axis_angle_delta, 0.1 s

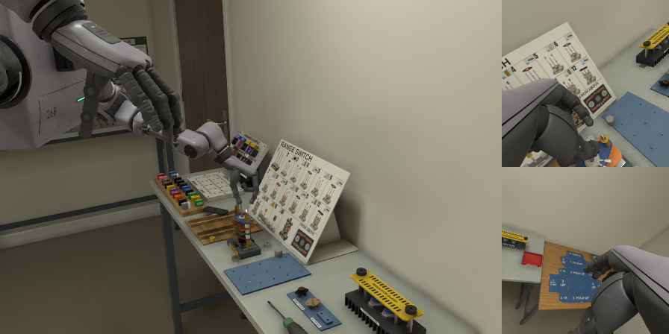R 325 -310 599, 0 0 -100, 100 0 0, 96, tips 15 -12 123, 26 105 124, 5 106 125, -16 106 122, -40 102 103. L 365 438 174, 3 -25 -97, -98 -21 3, 10, tips 15 -29 125, 22 -64 125, 5 -44 74, -11 -40 66, -27 -37 59. Base. Camera 554 -887 752, -12 94 -33, 99 11 -4

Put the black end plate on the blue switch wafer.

right position: 0.0 0.0 0.0
left position: -0.6 0.8 1.9; rotation: 0.57 0.07 0.82 4.9; gripper: 1.2; thumb: 0.0 0.2 0.0; index: 0.0 -0.1 0.0; middle: 0.0 0.0 0.0; ring: 0.0 0.0 0.0; little: 0.0 0.0 0.0
base: 0.0 0.0 0.0
